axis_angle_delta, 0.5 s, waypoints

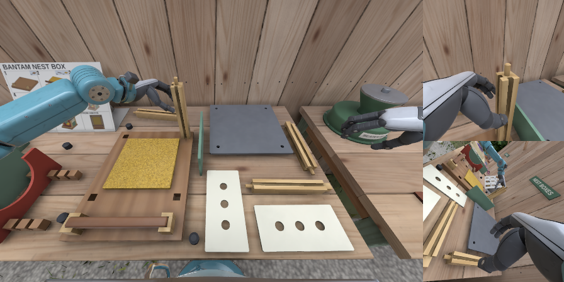R 405 -386 222, 34 2 -94, 45 88 18, 60, tips 15 9 124, 23 84 125, 7 84 125. L 593 138 205, 8 -66 -74, -100 -3 -8, 49, tips 15 -15 124, 24 -79 125, 7 -79 125. Base. Head 0 48. Camera 154 0 493, 67 0 -74, 0 -100 0

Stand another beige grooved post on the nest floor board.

right position: 5.8 1.1 -16.3; rotation: -0.45 -0.33 0.83 29.6; gripper: 6.0; thumb: 0.0 0.0 0.0; index: 0.0 0.0 0.0; middle: 0.0 0.0 0.0
left position: -11.8 13.5 9.0; rotation: 0.73 -0.40 -0.55 24.9; gripper: 5.0; thumb: 0.0 0.0 0.0; middle: 0.0 -0.1 0.0
base: 0.0 0.0 0.0
